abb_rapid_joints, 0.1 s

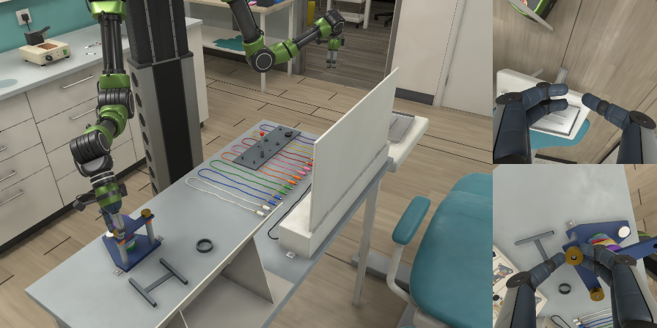R joints 28 23 80 19 -69 150, 612 -470 138, -1 0 -100, -100 0 1, 21, tips 0 -23 144, 12 16 145, -12 16 146. L joints 74 13 102 -30 -89 -134, 162 709 181, 0 0 -100, -60 80 -1, 17, tips 0 18 130, 12 -17 131, -12 -16 130. Torso joints 756. Base. Camera 1532 -633 909, -71 44 -55, 55 84 -3
T_ROB_R: MoveAbsJ [28.5,23.2,80.5,19.0,-68.6,150.4], vmax, fine, tool0;
T_ROB_R: g_MoveTo 21.3;
T_ROB_R: Set_thumb [0.0,-22.5,143.8];
T_ROB_R: Set_index [11.5,15.6,145.3];
T_ROB_R: Set_middle [-11.5,16.1,145.6];
T_ROB_L: MoveAbsJ [74.3,13.3,102.2,-30.4,-88.8,-134.2], vmax, fine, tool0;
T_ROB_L: g_MoveTo 17.2;
T_ROB_L: Set_thumb [0.0,17.8,129.7];
T_ROB_L: Set_index [11.5,-17.1,131.3];
T_ROB_L: Set_middle [-11.5,-15.9,130.2];
Set_torso [756.3];
Set_base [0.0,0.0,0.0];

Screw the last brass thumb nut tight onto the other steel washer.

T_ROB_R: MoveAbsJ [31.4,27.9,73.0,35.7,-82.2,117.3], vmax, fine, tool0;
T_ROB_R: g_MoveTo 21.7;
T_ROB_R: Set_thumb [0.0,-22.8,143.6];
T_ROB_R: Set_index [11.5,15.4,145.1];
T_ROB_R: Set_middle [-11.5,16.4,145.5];
T_ROB_L: MoveAbsJ [74.2,13.3,102.2,-30.4,-88.8,-134.2], vmax, fine, tool0;
T_ROB_L: g_MoveTo 17.1;
T_ROB_L: Set_thumb [0.0,17.3,129.7];
T_ROB_L: Set_index [11.5,-17.6,131.2];
T_ROB_L: Set_middle [-11.5,-16.0,130.2];
Set_base [0.0,0.1,0.0];
